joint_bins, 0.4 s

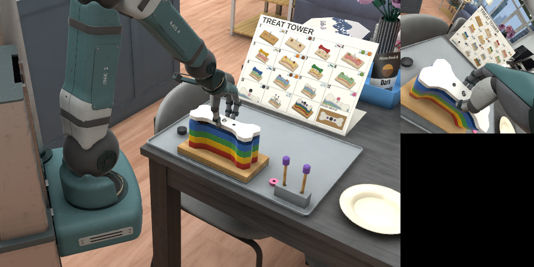R joints -26 4 135 4 -6, 449 199 139, 4 -5 -100, 86 50 0, 37, tips 15 20 124, 24 71 126, 6 72 125. Torso joints 518. Base. Camera -29 -864 834, 30 79 -54, 94 -35 2

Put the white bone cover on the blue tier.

128 133 130 121 128 58 128 128 128 128 128 128 128 128 128 128 128 128 128
